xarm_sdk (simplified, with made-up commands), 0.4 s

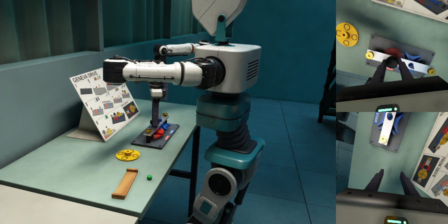R 458 -110 127, 0 1 -100, 91 41 1, 60. L 325 131 82, 1 1 -100, 61 -79 0, 41. Base. Camera -357 1173 541, 48 -82 -31, -86 -52 3
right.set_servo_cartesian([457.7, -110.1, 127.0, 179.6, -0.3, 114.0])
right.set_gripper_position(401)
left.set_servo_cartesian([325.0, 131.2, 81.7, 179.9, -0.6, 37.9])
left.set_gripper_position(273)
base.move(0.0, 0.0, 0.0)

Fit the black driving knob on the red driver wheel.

right.set_servo_cartesian([457.9, -110.0, 126.7, 179.6, -0.2, 114.0])
left.set_servo_cartesian([325.1, 131.7, 80.7, 179.8, -0.5, 38.3])
left.set_gripper_position(359)
base.move(-0.1, 0.0, 0.0)
